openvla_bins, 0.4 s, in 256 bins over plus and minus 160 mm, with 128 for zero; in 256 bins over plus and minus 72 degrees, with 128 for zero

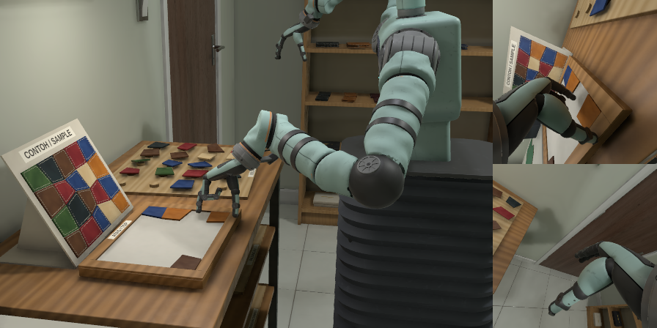R 141 -337 1757, 0 95 30, -81 -18 56, 81, tips 13 -10 103, 18 89 104, 3 90 105. L -64 96 1172, -12 99 -3, 98 11 -19, 46, tips 12 3 105, 12 -76 106, 5 -36 58. Base. Camera 486, 0 -95 -30

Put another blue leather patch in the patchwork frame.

128 128 128 128 128 128 255 128 128 128 128 128 128 128 128 128 128 125 128 128 129 128 163 128 125 128 128 128 128 128 128 131 128 128 128
